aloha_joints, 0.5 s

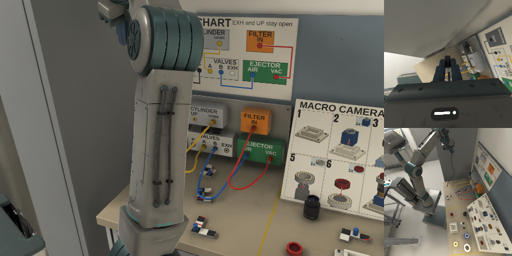R joints 12 12 83 73 -16 77 -25, 342 408 1321, 24 41 -88, 97 -2 26, 12. Torso joints 467. Base. Camera -175 -371 1490, 62 65 -43, 71 -70 -4
[0.218, 0.215, 1.449, 1.266, -0.287, 1.348, -0.441, 0.11, 0.467, 0.000, 0.000, 0.000]

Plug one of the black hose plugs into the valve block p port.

[-0.100, 0.254, 1.191, 1.176, -0.523, 1.420, -0.029, 0.00, 0.467, 0.000, 0.000, 0.000]
